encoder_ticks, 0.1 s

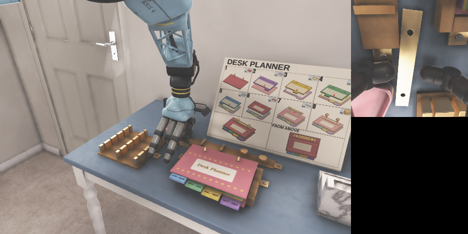R joints 39 77 53 81 -68 60 -155, 810 -111 11, -4 -1 -100, -99 -12 4, 31, tips 0 -31 159, 30 125 157, 0 24 160, -30 125 157. Torso joints 561. Base. Camera 293 -522 450, 68 57 -46, 63 -77 -2
2492,2929,2656,2974,1275,2725,282,31,0,-31,159,30,125,157,0,24,160,-30,125,157,561,0,0,2048

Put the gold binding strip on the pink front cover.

2491,2932,2653,2974,1273,2721,284,27,0,-26,158,30,125,157,0,24,160,-30,125,156,562,0,0,2048
